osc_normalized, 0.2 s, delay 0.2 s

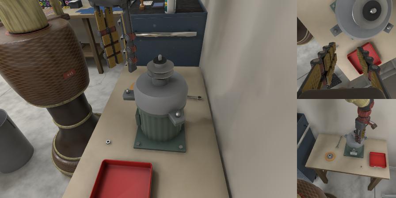R 629 -66 1013, 1 -1 -100, 100 -9 1, 46. Camera 881 -316 1191, -45 60 -66, 83 55 -6

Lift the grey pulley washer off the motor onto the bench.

[0.133, 0.163, -0.009, 0.000, 0.000, 0.000, 0.31]
